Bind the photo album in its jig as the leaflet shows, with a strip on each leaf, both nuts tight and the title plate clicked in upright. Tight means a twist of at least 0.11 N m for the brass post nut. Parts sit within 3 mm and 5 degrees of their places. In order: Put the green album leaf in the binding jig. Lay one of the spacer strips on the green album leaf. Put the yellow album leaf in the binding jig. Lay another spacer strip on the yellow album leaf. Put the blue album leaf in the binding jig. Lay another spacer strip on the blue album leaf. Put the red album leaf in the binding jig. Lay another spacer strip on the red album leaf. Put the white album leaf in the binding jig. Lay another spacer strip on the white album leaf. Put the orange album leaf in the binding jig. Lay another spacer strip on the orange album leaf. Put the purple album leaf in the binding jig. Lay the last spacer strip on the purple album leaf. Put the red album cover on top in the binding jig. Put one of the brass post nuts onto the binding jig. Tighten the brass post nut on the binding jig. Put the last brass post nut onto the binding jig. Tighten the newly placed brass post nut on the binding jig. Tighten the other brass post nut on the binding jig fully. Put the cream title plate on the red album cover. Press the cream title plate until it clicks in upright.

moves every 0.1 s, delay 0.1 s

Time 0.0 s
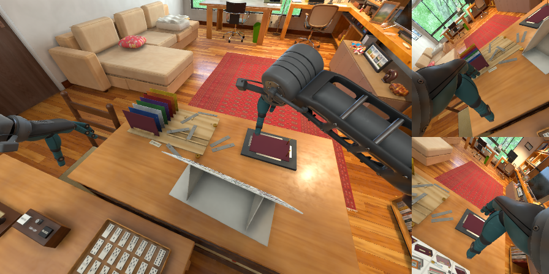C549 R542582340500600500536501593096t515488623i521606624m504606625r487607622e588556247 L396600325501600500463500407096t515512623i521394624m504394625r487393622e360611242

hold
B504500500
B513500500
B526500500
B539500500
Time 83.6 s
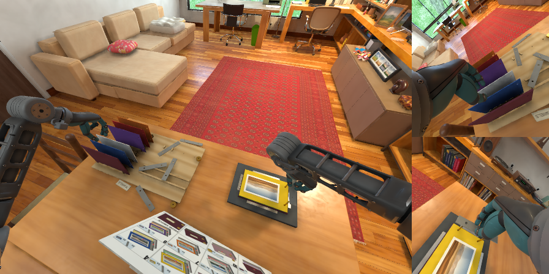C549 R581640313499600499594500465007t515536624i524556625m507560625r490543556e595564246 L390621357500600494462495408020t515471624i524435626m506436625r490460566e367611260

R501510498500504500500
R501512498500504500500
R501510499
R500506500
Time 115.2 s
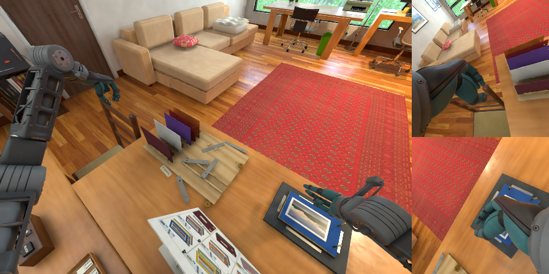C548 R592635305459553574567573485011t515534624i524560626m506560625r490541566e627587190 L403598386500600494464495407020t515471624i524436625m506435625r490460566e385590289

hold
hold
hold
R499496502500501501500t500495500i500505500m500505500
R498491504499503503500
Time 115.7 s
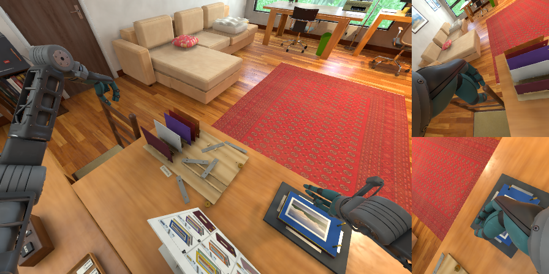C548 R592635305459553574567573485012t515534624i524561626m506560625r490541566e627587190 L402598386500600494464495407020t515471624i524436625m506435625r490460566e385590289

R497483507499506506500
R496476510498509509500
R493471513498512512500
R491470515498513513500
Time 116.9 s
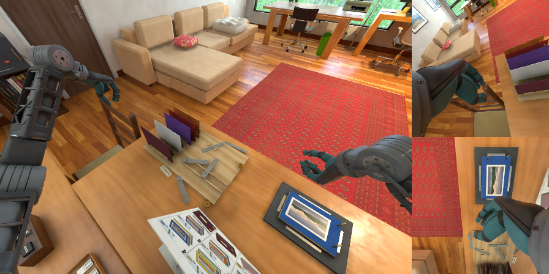C548 R583608321478548585510588453021t515529624i524565626m506565625r490541566e621584212 L402598386500600494464495407020t515471624i524436625m506435625r490460566e385590289

R487489513495515511500
R487489513495515511500
R486491512494515511500
R486492511494515511500
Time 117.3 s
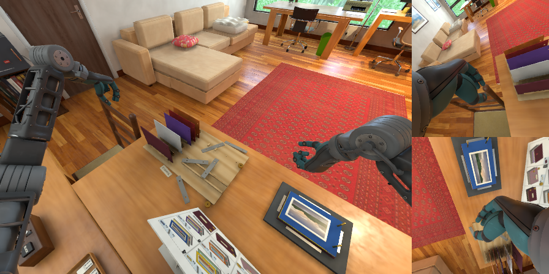C548 R578603327488551585485584447021t515529624i524565626m506565625r490541566e617582221 L402598386500600494464495407020t515471624i524436625m506435625r490460566e385590289

R485494510494515511500
R485495510494515510500e489494516
R485496511494515510500
R485496510493515510500
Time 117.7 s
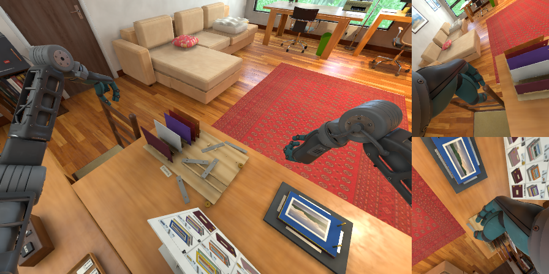C548 R572601331498558581461574446021t515529624i524565626m506565625r490541566e612581228 L402598386500600494464495407020t515471624i524436625m506435625r490460566e385590289

R486498508494513508500
R487499506495511506500
R491501505496508505500
R494500504497506504500
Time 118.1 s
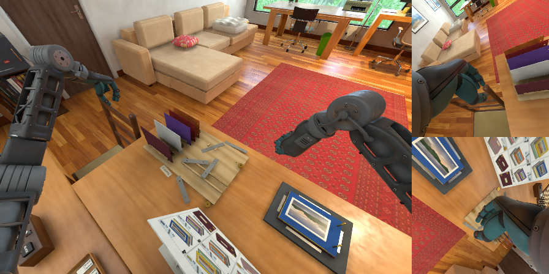C548 R566601334506565576443564449021t515529624i524565626m506565625r490541566e607579234 L402598386500600494464495407020t515471624i524436625m506435625r490460566e385590289

R496500502
hold
hold
hold
R498500501499503501500
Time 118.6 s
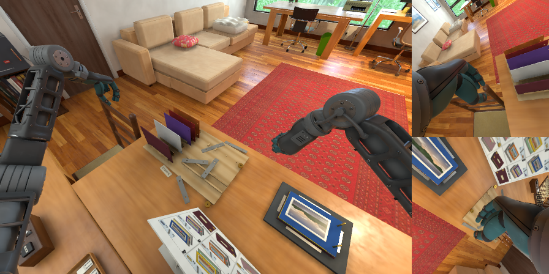C548 R565601335507567574440562450021t515529624i524565626m506565625r490541566e605579236 L402598386500600494464495407020t515471624i524436625m506435625r490460566e385590289

R495501502498505503500
R491501504497507505500
R488502506495509506500
R485503507494512507500
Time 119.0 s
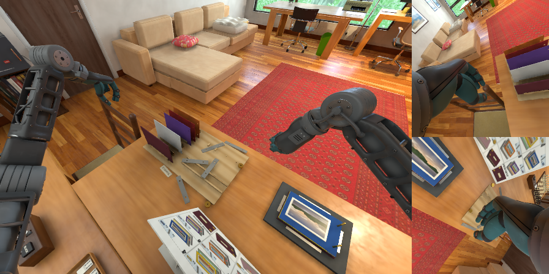C548 R563601335509569572434558452021t515529624i524565626m506565625r490541566e604579238 L402598386500600494464495407020t515471624i524436625m506435625r490460566e385590289

R482504507493515508500
R481506507492516508500
R480507508492516508500
R480508508492516508500
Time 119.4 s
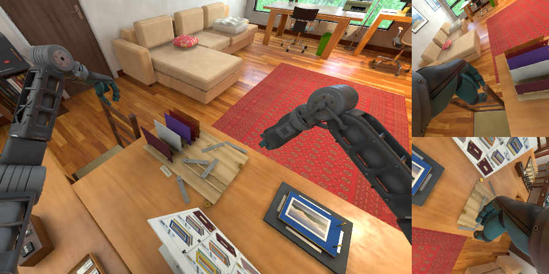C548 R557603338514577562420546461021t515529624i524565626m506565625r490541566e598579243 L402598386500600494464495407020t515471624i524436625m506435625r490460566e385590289

R479509507492516508500
R479510507492515508500
R479511507492515508500
R478512507492516508500
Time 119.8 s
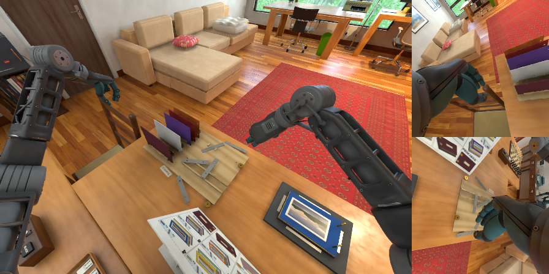C548 R548607340518586548408532476021t515529624i524565626m506565625r490541566e591580247 L402598386500600494464495407020t515471624i524436625m506435625r490460566e385590289

R477513506492516507500
R477515506492516507500
R477516507492516508500
R477517507492516508500
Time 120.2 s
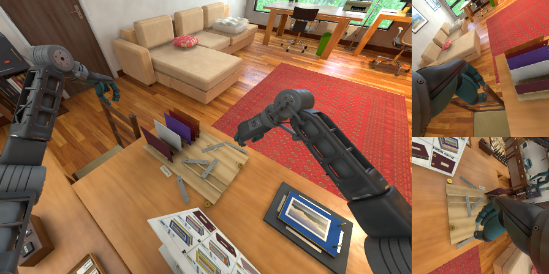C548 R539613343517593533402520496021t515529624i524565626m506565625r490541566e584582251 L402598386500600494464495407020t515471624i524436625m506435625r490460566e385590289

R476518506492516507500
R476519506491515507500
R476521506491515507500
R475523507492516507500
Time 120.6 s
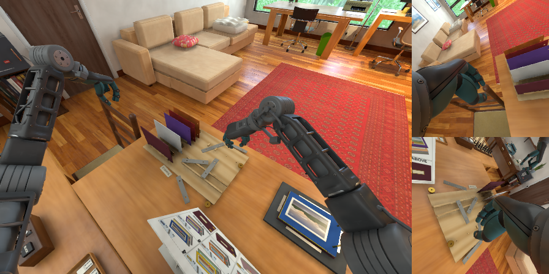C548 R529621345513598517402510517021t515529624i524565626m506565625r490541566e577585254 L402598386500600494464495407020t515471624i524436625m506435625r490460566e385590289

R475525506492516507500
R475528506492516508500
R475531506492515508500e481507504
R477531506493514507500e483502504
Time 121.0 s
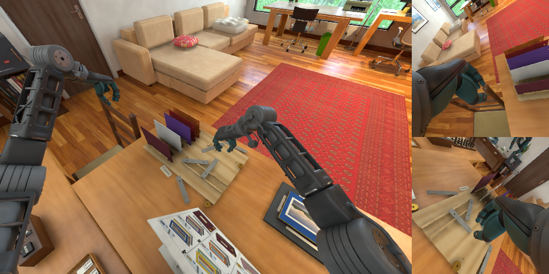C548 R518631347504600502408503538021t515529624i524565626m506565625r490541566e568589256 L402598386500600494464495407020t515471624i524436625m506435625r490460566e385590289

R480527506494512505500e482500503
R487521504496509504500e487501503
R491513502498505503500e493501501
R497507501499502501500
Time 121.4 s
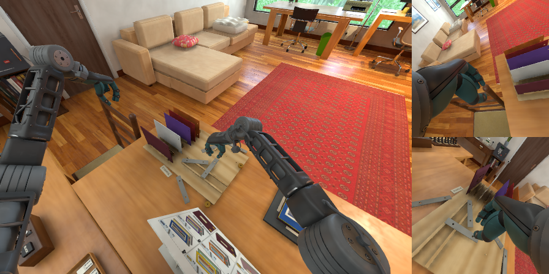C548 R509643349495600492415501553021t515529624i524565626m506565625r490541566e561590258 L402598386500600494464495407020t515471624i524436625m506435625r490460566e385590289

hold
hold
R500499500
hold
